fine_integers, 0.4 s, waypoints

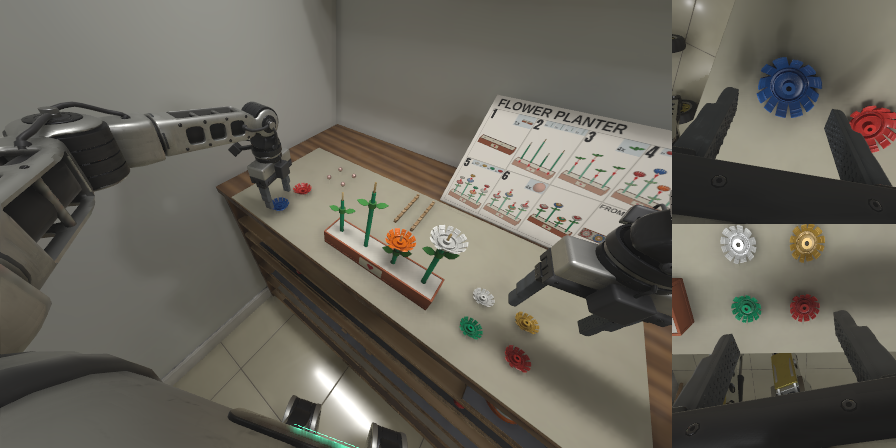R 321 -250 141, 0 0 -100, -23 -97 0, 79. L 545 303 57, -1 -1 -100, 98 -18 -1, 72. Base. Camera 117 21 468, 65 17 -74, 26 -97 0
32067,-25002,14131,-31176,3619,-58,7875,54463,30287,5675,-24110,-20137,135,7237,0,0,0

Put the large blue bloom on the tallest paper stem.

32060,-25012,14127,-31177,3619,-52,7875,54873,30974,4287,-24116,-20143,34,7236,0,-1,1
